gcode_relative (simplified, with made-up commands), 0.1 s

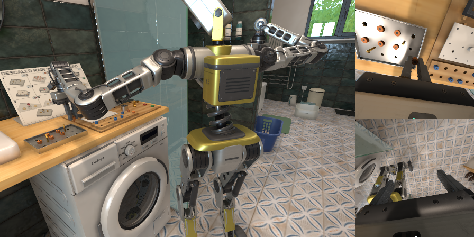R 241 -329 1130, 0 0 -100, 0 -100 0, 110. L 187 620 964, 0 -1 -100, 66 -75 1, 14. Base. Camera -689 356 1257, 90 -23 -37, -25 -97 -2

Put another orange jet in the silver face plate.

T2 G91 G1 X-0.4 Y1.2 Z-6.6 A0.0 B0.0 C0.0 S0.4
